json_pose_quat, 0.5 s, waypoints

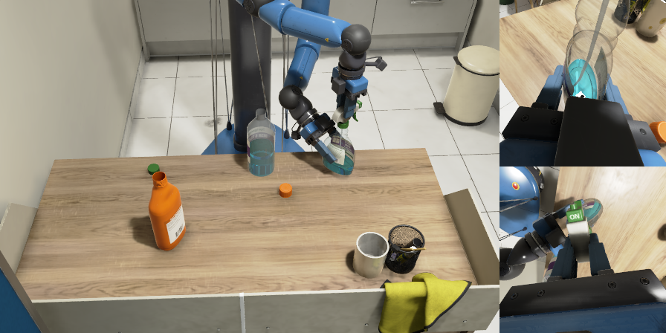R 544 248 245, 0 -1 -100, 88 47 -1, 22. L 545 245 80, 65 60 -46, 67 -74 -1, 55. Camera 1665 -28 1169, -70 0 -71, 3 100 -2
{"right": {"position": [0.544, 0.248, 0.245], "rotation": [0.000, 0.514, 0.858, -0.003], "gripper": 0.022}, "left": {"position": [0.545, 0.245, 0.080], "rotation": [0.191, -0.798, -0.307, -0.483], "gripper": 0.055}}

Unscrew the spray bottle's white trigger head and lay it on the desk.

{"right": {"position": [0.544, 0.248, 0.246], "rotation": [0.001, 0.004, 1.000, 0.000], "gripper": 0.016}, "left": {"rotation": [0.145, -0.820, -0.245, -0.496], "gripper": 0.049}}
